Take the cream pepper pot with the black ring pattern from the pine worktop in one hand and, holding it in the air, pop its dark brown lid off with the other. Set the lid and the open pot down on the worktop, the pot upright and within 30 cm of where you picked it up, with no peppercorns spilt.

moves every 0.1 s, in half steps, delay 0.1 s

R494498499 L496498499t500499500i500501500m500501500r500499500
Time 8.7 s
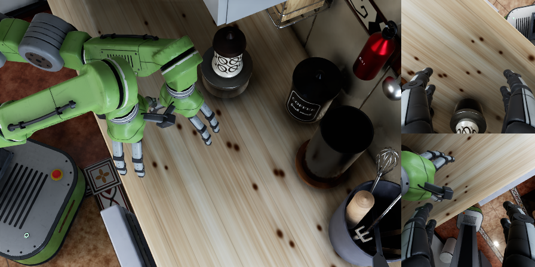C568 R470734343506600505489506401126t518426647i518574647m482574647r482426647e394700330 L491769367502600492412506548126t518574647i518426647m482426647r482574647e418728393

R491500494501500496500t500506500i500494500m500494500r500506500 Lt500496500i500504500m500504500r500496500
R482500489499500492500t500512500i500489500m500489500r500511500 Lt500492503i500512504m500512504r500488504
R465502480498498487500i500489500m500489500r500511500 L494498499500500498500t500498500i500502500m500502500r500498500
R448504473497498483500t500509499i500489499m500489499r500511499 L494496501501502496500t500496501i500507502m500507502r500493502
R439504467497498479500t500506500i500489500m500489500r500511500 L493496503503502496500t500503498i500496498m500496498r500504498
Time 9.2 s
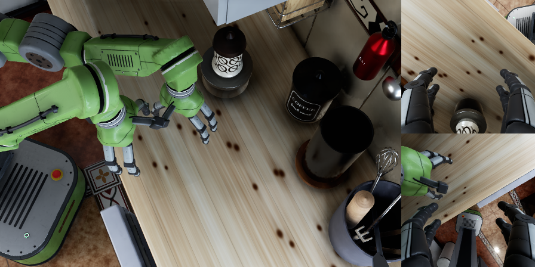C568 R464734340516599504490506401107t518438647i518561647m482561647r482439647e385709329 L491769367503600492413507548120t518569648i518433648m482433648r482567648e417728393

R435504465496498475500t500506500i500489500m500489500r500511500 L495496507503504492500t500499500i500501500m500501500r500499500
R433506462495496471500t500506500i500488500m500488500r500512500 L494498511504506489500t500502499i500496498m500496498r500504498
R448508469493496470500t500506500i500489500m500489500r500511500 L493498515507510483500i500498499m500498499r500502499
R469506482493498472500t500507500i500489500m500489500r500511500 L494496521510512477500t500500499i500499499m500499499r500501499
R487506492494498475500t500508500i500488500m500488500r500512500 L494498525512514476500
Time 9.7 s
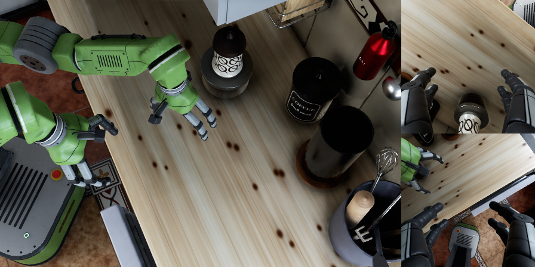C568 R451736331543590500494503400081t518448647i518545647m482545647r482455647e366731325 L490768371516599496418515555123t518569647i518431647m482431647r482569647e412735394

R498506498494498477500t500509500i500488500m500488500r500512500 L495498528515514474500
R500506500495498481500t500509500i500488500m500488500r500512500 L495498528517514472500
R496504499496498485500t500509500i500495500m500495500r500505500 L495496530517516472500
R494502497498500489500t500510500i500496500m500496500r500504500 L493496529517516472500
R492500497499500494500t500508500 L491496529519514475500
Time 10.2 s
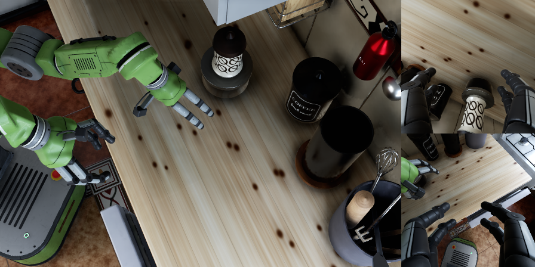C568 R451737331557582498496500400056t518460647i518532647m482532647r482468647e362741326 L491767378539592505431525568121t518569646i518432647m482432647r482568647e402744396

R494498499499500496500t500506499i500487497m500487497r500513497 L493498529520512475500
Rt500502500i500499500m500499500r500501500 L493498529520512475500
R498500500t500503499i500497499m500497499r500503499 L493498529521512473500
Rt500503500i500505501m500505501r500495501 L493500531523512473500
L491498531524512476500
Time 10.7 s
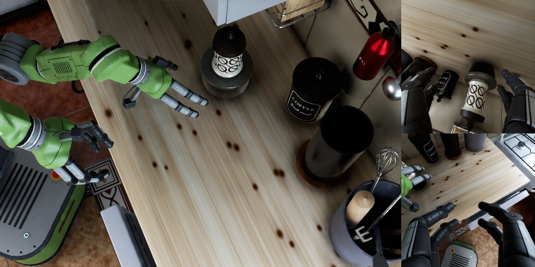C568 R450737331559581497496500400043t518469646i518527646m482527646r482473646e361743326 L490767388563576515449526582121t518569646i518432647m482432647r482568647e388759400

L491498531524510476500e453534514
L491500531524508476500
L490500533524508476500
L492500533524508476500
L494502534524508476500
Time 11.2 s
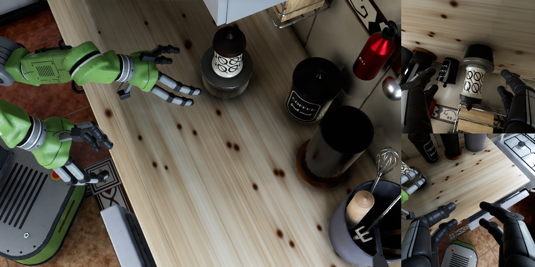C568 R450737331559581497496500400044t518470646i518529646m482529646r482471646e361743326 L488766396578558523461517590121t518569646i518432647m482432647r482568647e377767403

L499502532526506476500
Re520516501 L502504527526504478500e481516507
L505506519521504481500
L508506512517504483500
L509504506512502488500
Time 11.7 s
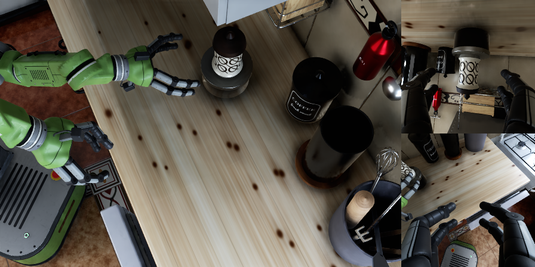C568 R450737331559581497496500400044t518470646i518529646m482529646r482471646e364745326 L490767403590534529468503595121t518569646i518432647m482432647r482568647e367776407

L506504501509500493500
L500500500505500495500
L498500500
hold
L498498500
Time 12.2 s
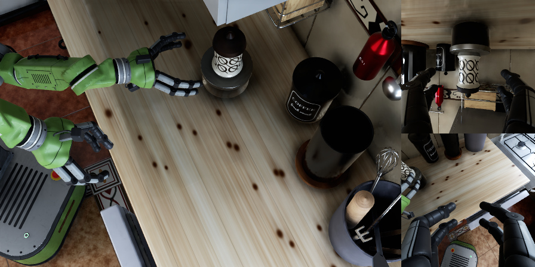C568 R450737331559581497496500400044t518470646i518529646m482529646r482471646e363745326 L491767404591529530468500595121t518569646i518432647m482432647r482568647e366778407

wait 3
R494498499 L496496499
hold
hold
L496498499
hold
L500498500t500495500i500504500m500504500r500497500
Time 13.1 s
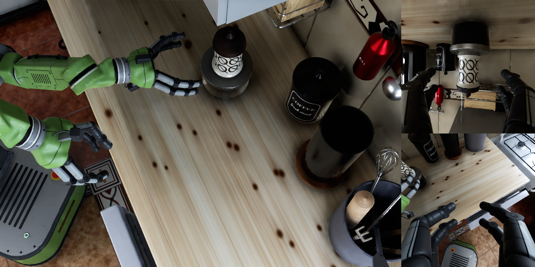C568 R450737331559581497496500400044t518470646i518529646m482529646r482471646e363745326 L491767404591529530468500595121t518569646i518432647m482432647r482568647e366778407

L511500504t500494500i500505500m500505500r500495500
L527504511
L548506518t500497500i500504500m500504500r500496500
L561506525i500504500m500504500r500496500
L565506525t500498501i500504500m500504500r500496500
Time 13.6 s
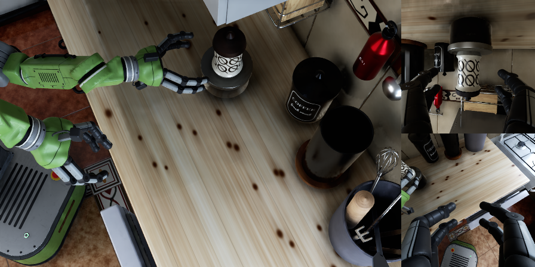C568 R450737331559580497496500400044t518470646i518529646m482529646r482471646e363745326 L498768406591529530468500595110t518563646i518437647m482437647r482563647e371777407

L563502523500500500500t500498500i500504500m500504500r500496500
L552498519t500497500i500504500m500504500r500496500
L538498515t500497500i500504500m500504500r500496500
L525498508t500497500i500504500m500504500r500496500
L513496504t500497500i500504500m500504500r500496500
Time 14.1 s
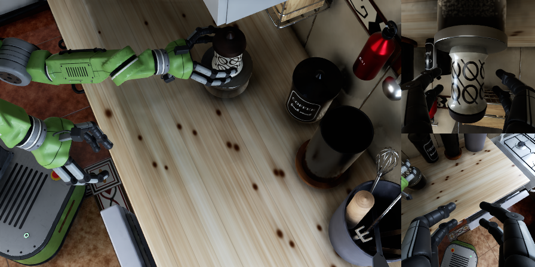C568 R450737331559581497496500400044t518470646i518529646m482529646r482471646e363745326 L514769412591529531468500595100t518559647i518443647m482443647r482557647e385774406

Lt500497500i500505500m500505500r500496500
L498496500t500497500i500505500m500505500r500495500
Lt500496500i500505500m500505500r500495500
Lt500496500i500505500m500505500r500495500
Lt500496500i500505500m500505500r500495500
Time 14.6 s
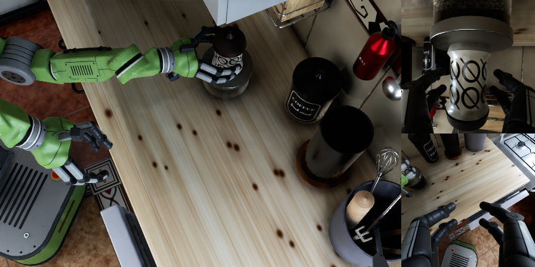C568 R450737331559581497496500400044t518470646i518529646m482529646r482471646e363745326 L516769412591529530468500595088t518554647i518450647m482450647r482551647e386773406

Lt500496500i500505500m500505500r500495500
Lt500496500i500505500m500505500r500495500
Lt500496500i500505500m500505500r500495500
Lt500496500i500505500m500505500r500495500
Lt500496500i500505500m500505500r500495500
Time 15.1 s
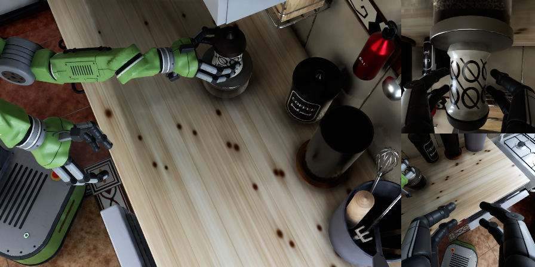C568 R450737331559581497496500400044t518470646i518529646m482529646r482471646e363745326 L516769412591529530468500595076t518548647i518456647m482456647r482544647e386773406

Lt500496500i500505500m500505500r500495500
Lt500496500i500505500m500505500r500495500
Lt500495500i500500499m500505500r500499500
Lt500495500i500499500m500500499
Lt500495500i500499500m500499500
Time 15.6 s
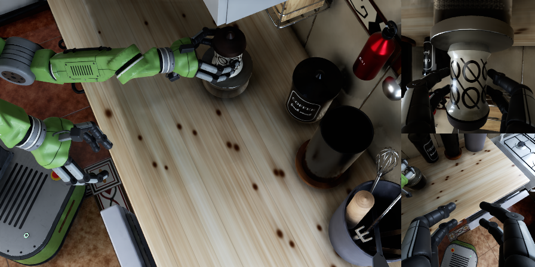C568 R450737331559581497496500400044t518470646i518529646m482529646r482471646e363745326 L516769412591529530468500595066t518541647i518460646m482461647r482541647e386773406

Lt500499500i500502500m500502500r500498500
Lt500489498i500518497m500519497r500483497
R498498498 Lt500480496i500532493m500534492r500469493
Lt500473493i500539488m500540487r500462488
Li500537489
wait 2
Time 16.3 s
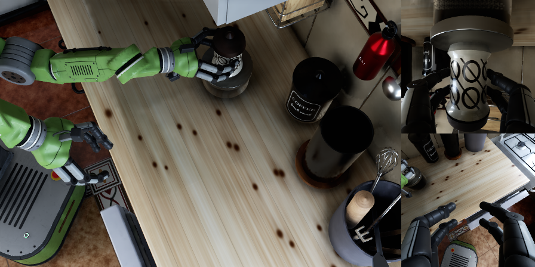C568 R450737331559581497496500400044t518470646i518529646m482529646r482471646e363745326 L516769412591529530468500595060t518538646i518462646m482463646r482538646e386773406

R498498502 L498492500
R499498504 L496486499
R502500511500498498500 L496478499
R504500515 L492474497
R505498519500498498500 L489476492500502500500
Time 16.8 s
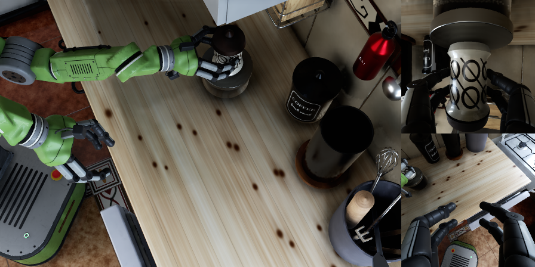C568 R452737333560580498497500400044t518470646i518530646m482530646r482471646e364745327 L515766412591529530468500595059t519538646i518463646m482464646r482537646e386772406

R508496526500498498500 L482480485500504500500
R513498533501496496500 L471486471500510500500
R516498535501496496500 L456494458500516500500
R518498540501496496500 L446496446500518500500
R517498543501494496500 L439498439500520500500
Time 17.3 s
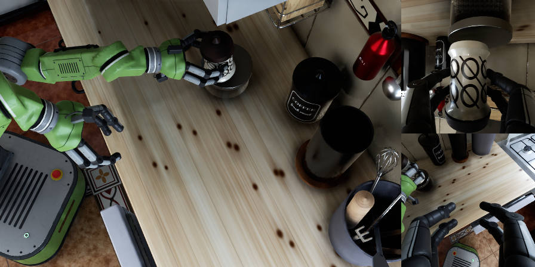C568 R456737341561579500499500400044t518470646i518530646m482530646r482470646e366745330 L508764405593530522477500597059t519538646i518463646m482464646r482537646e381773406

R517500543501494494500 L437502439500522500500
R519502542501496494500 L438504437500524500500
R519502544501496494500 L440510437500524500500
R519504544501496494500 L439516439500522500500
R519506544501494496500 L439522439500522498500
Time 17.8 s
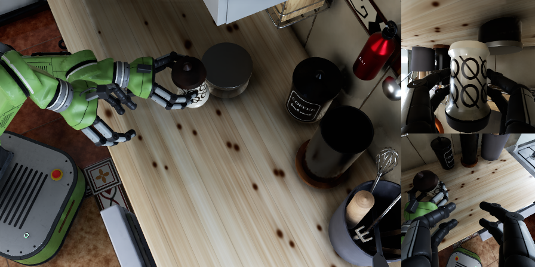C568 R463738355564577503504500400044t518470646i518530646m482530646r482470646e371745337 L490767386595531501499500600059t519538646i518463646m482464646r482537646e363778408

R518508540501494496500 L441526439500522498500
R516512537501496494500 L445526444500522500500e451502514
R513514533501496494500 L450522449500520500500e457500515
R510512526 L459518456500516498500
R506510521501498496500 L467514466500512498500
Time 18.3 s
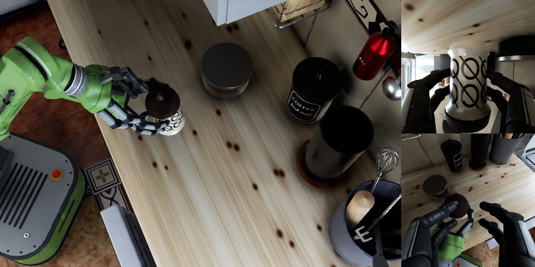C568 R468741365566575505508500400044t518470646i518530646m482530646r482470646e373746341 L477774372594530484517500599059t519538646i518463646m482464646r482537646e351780412

R504506513 L477508478500510498500
R501504506500498498500 L484506487500506500500
L491500492
hold
hold
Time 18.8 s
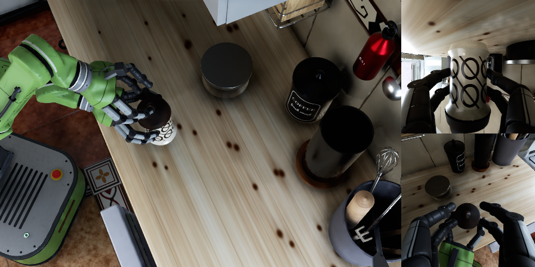C568 R469742367567574506509500400044t518470646i518530646m482530646r482470646e373747342 L474775368593529479522500598059t519538646i518463646m482464646r482537646e349781413

hold
hold
R502506500 L494496499500500502500
R508514501 L490496498501500506500
R512522502 L490496500502500511500
R513530504 L490496500502500513500
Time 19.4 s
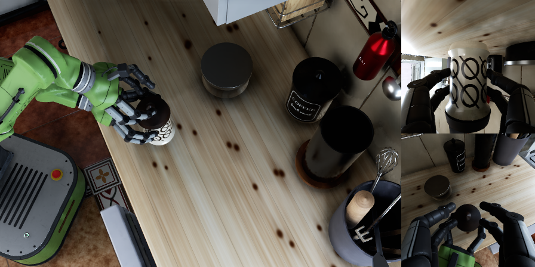C568 R471746368567574506509500400044t518470646i518530646m482530646r482470646e373748342 L473775369592534479522500598059t519538646i518463646m482464646r482537646e349780413

R513528504 L490496500502500511500
R512524502 L492498501503500507500
R506514501 L494496499501500504500
R502508500
hold
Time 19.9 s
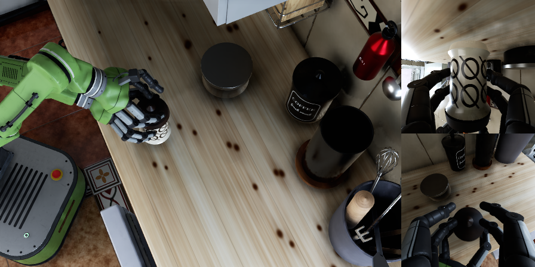C568 R474751369567574506509500400044t518470646i518530646m482530646r482470646e374751342 L471775369589540480522500598059t519538646i518463646m482464646r482537646e350778413

hold
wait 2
Rm500492500r500508500
Rm500489498r500511498
Rm500487496r500513496
Rm500487496r500513496
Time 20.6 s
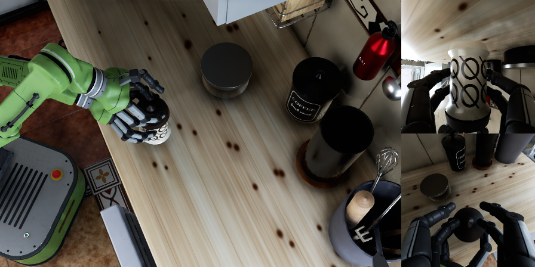C568 R475752369567574506509500400044t518470646i518530646m482522646r482478646e374751342 L471775369589540480522500598059t519538646i518463646m482464646r482537646e350778413

Rm500487495r500513495
Rm500487495r500513495
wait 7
R496494497
R496490497
R496486497
R496482499
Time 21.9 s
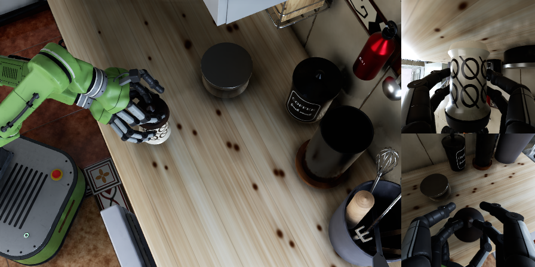C568 R475751369567574506509500400044t518470646i518530646m482516643r482483643e374750342 L471775369589540480522500598059t519538646i518463646m482464646r482537646e350778413

R496476499
R496472499
R496476499
R496484499
R496490497
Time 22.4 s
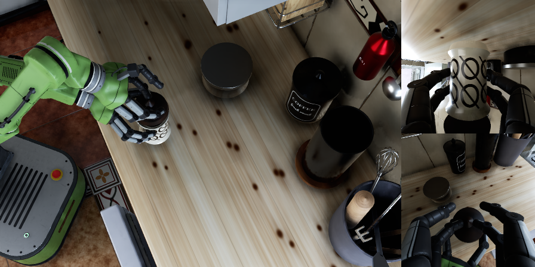C568 R474745369567574506509500400044t518470646i518530646m482516643r482483643e375746343 L471775369589540480522500598059t519538646i518463646m482464646r482537646e350778413

hold
hold
R496498499
R496498497
R501498492
R509498481
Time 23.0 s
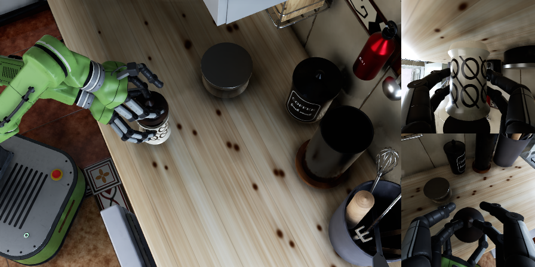C568 R475745369567574506509500400044t518470646i518530646m482516643r482483643e376746343 L471775369589540480522500598059t519538646i518463646m482464646r482537646e350778413

R520498465500502500500
R531500448500504498500 Li501536489m501537488r501464490
R542502432500504498500
R550502423500506498500
R550510419500506498500 L496500499
